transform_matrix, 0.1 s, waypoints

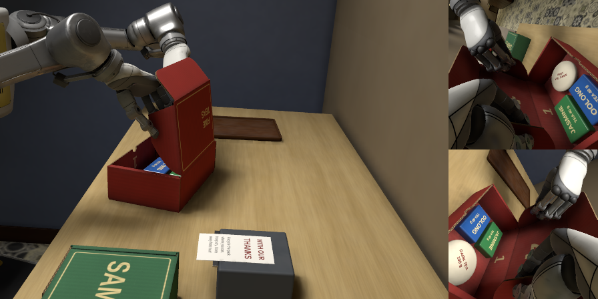R 649 -112 161, 52 -8 -85, 20 98 2, 0, tips 18 47 131, 23 59 134, 6 60 134, -11 61 130. L 650 93 163, 52 7 -85, -17 99 -2, 0, tips 18 -47 131, 24 -60 134, 6 -60 134, -12 -59 130. Base. Camera 1028 -963 473, -25 90 -35, 96 29 6
right matrix: -0.834 0.196 0.516 0.649 0.179 0.980 -0.083 -0.112 -0.522 0.023 -0.853 0.161; gripper: 0.000; thumb: 0.018 0.047 0.131; index: 0.023 0.059 0.134; middle: 0.006 0.060 0.134; ring: -0.011 0.061 0.130
left matrix: -0.836 -0.168 0.522 0.650 -0.154 0.986 0.070 0.093 -0.527 -0.023 -0.850 0.163; gripper: 0.000; thumb: 0.018 -0.047 0.131; index: 0.024 -0.060 0.134; middle: 0.006 -0.060 0.134; ring: -0.012 -0.059 0.130
base: 0.000 0.000 0.000

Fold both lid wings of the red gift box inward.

right matrix: -0.733 0.189 0.654 0.630 0.180 0.980 -0.081 -0.112 -0.656 0.058 -0.752 0.139; thumb: 0.021 0.077 0.114; index: 0.021 0.037 0.123; middle: 0.006 0.053 0.130; ring: -0.011 0.058 0.129
left matrix: -0.739 -0.162 0.654 0.632 -0.156 0.985 0.068 0.093 -0.656 -0.052 -0.753 0.141; thumb: 0.019 -0.078 0.114; index: 0.021 -0.038 0.123; middle: 0.006 -0.053 0.130; ring: -0.012 -0.056 0.129
base: 0.000 0.000 -0.001
